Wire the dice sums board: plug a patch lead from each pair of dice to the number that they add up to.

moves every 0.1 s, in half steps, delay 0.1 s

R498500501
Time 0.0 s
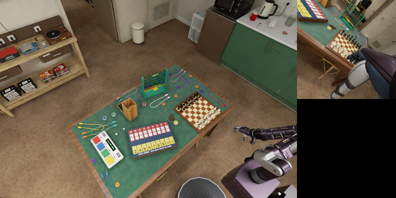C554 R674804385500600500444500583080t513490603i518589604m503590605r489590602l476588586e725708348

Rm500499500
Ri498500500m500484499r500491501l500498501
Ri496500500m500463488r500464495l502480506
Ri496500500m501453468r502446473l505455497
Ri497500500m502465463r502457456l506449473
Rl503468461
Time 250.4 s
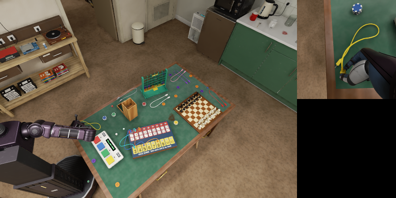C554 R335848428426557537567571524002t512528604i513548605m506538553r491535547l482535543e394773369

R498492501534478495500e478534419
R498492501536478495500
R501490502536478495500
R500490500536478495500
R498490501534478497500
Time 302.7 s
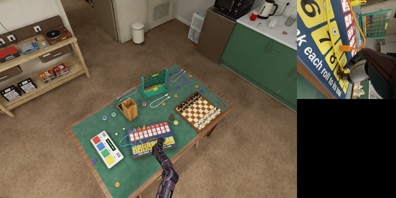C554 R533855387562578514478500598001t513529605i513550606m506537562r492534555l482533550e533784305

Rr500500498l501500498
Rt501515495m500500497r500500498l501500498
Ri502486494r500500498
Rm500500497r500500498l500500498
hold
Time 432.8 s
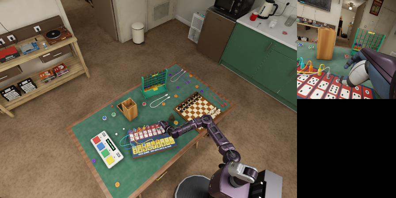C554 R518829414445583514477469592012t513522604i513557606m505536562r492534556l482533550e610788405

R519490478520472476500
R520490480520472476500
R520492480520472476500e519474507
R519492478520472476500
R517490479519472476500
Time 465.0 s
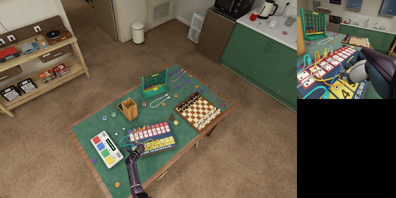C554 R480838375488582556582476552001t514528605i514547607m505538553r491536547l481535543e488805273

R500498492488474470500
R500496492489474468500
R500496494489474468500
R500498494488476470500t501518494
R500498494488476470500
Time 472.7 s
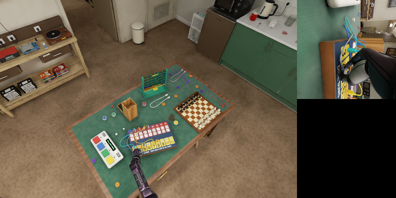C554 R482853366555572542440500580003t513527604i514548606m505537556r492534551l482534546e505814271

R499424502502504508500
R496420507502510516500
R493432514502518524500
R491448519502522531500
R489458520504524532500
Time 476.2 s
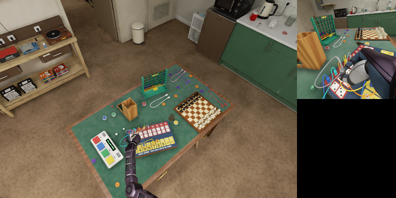C554 R470828390464569562586500550003t513527604i514548606m505537555r492534550l482534545e478790285

R532538458500534500500l500500499
R530536457502526499500
R525536456500520500500t501505499
R524534458500516500500
R521532461500514500500
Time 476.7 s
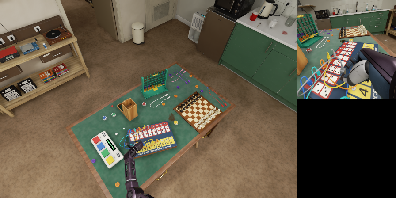C554 R476836382477569568595500532002t513528604i514548606m505537555r492535549l481534544e480795280

R516520475
R507508488500504500500
hold
hold
hold
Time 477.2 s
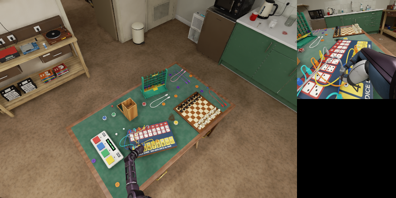C554 R479840378480569569596500527002t513527604i514548606m505537555r492535549l481534544e481797276

R504510501499504498500
R506522507497510497500
R508530506497510495500
R505528505497506497500
R504528499
R501524498
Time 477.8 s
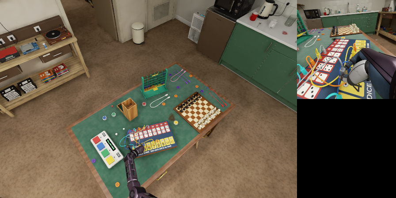C554 R480845379486571569597498522002t513527604i514548606m505537555r492535549l481534544e484798281

R498516494
R495508491
R495504491
R498500492
hold
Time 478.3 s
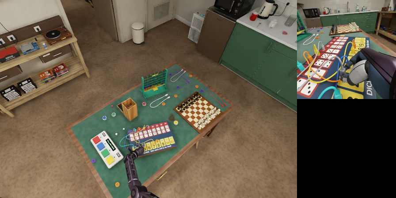C554 R479849378486571569598498522002t513527604i514548606m505537555r492535549l481534544e485799283

R501498498
hold
hold
R501500498499500502500
R501502498497500505500
R501506498
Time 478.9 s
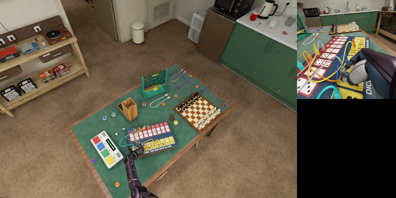C554 R479849378485572568598499522002t513527604i514548606m505537555r492535549l481534544e485799282

R501508498
R501510498
R501506498
hold
R499502498t500507498i501494497
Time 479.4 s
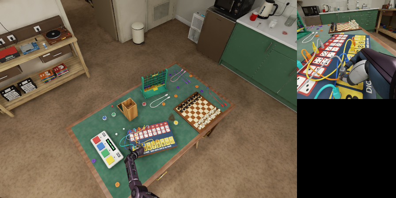C554 R480851378484572568598500522002t514528604i514548606m505537555r492535549l481534544e486799283

Rt500508498i501492497m500500499r500500499
Rt500510497i501491497m500501498l501501499
Rt500511496i501490496r500501498
Rt500514495i502486494
R499504498t501518493i503482492m500500499
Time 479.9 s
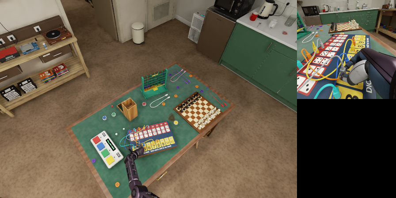C554 R479851378484572568598500522002t514528604i513548605m505538554r492536548l482535543e486799283

R499508498
R499512498t501519493i503481492
R502512499i499481491
hold
hold
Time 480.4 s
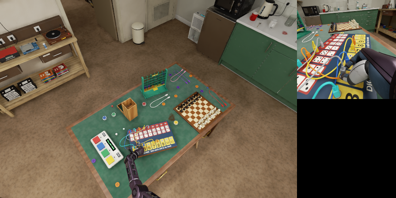C554 R479853378484572568598500522001t513529604i514548605m505538553r492536547l482535543e487799285

hold
R499508498
hold
hold
R499508496
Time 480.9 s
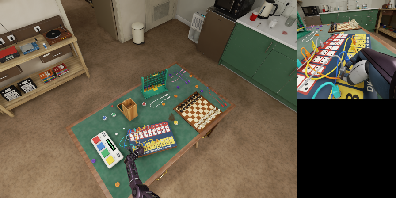C554 R479853378484571568598500522001t514529604i514548605m505538553r492536547l482535543e487799285

hold
hold
hold
R499502498t501516494i503483493
R499500498t501512496i502487495
R499500498t500504499i501496499
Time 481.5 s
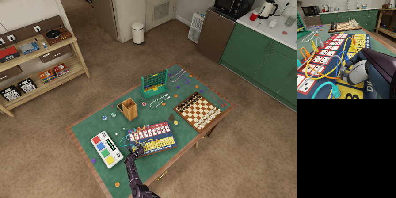C554 R479853378484571568598500522001t514529604i513548605m505538553r492536547l482535543e487799285

Rt500499500i501501500
Rt500497500i500503500
Rt500495500i500505500
Rt499494500i499507500m500498503r500498502l500499501
Rt499496500m500500505r500499503l501498503
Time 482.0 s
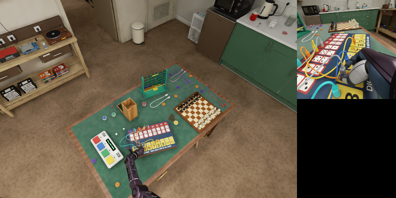C554 R479853378484572568598500522006t514526604i514551605m505538553r492536547l482535543e487799284

Ri499503500m500500505r500498506l500498505
Rm500500505l500499503
R501502496m500500502r500500503
R502508493m500500502r500500502l500500501
R503508487m500500502
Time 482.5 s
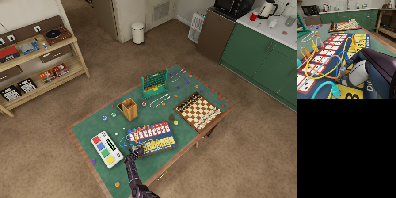C554 R479853378484572568598501522012t513522604i513557605m506537559r492534553l482533547e487799284

R503502481r500500502l500500501e493502481
R502498477l500500501e489502474
R500498475m500500501l500500502e489504474
R497500474
R495500474
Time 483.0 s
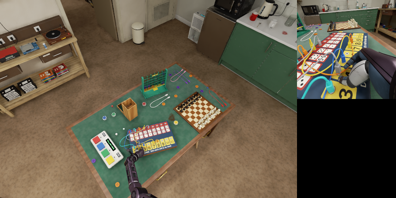C554 R480854374484572568598501522012t513522604i513557605m506537561r492534556l482533549e486800280

R495498474
R495496474
R497490480i499499500
R499482490
R501478498e498502492
